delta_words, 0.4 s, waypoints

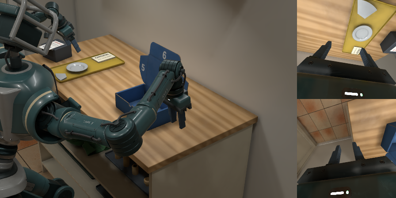R 98 794 1234, 13 99 10, -59 0 81, 37. L -357 791 1890, 33 91 24, -58 0 82, 90. Base. Camera 964, 0 50 87, 100 0 0

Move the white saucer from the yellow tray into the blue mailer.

R right 0 L right 0 B501554505
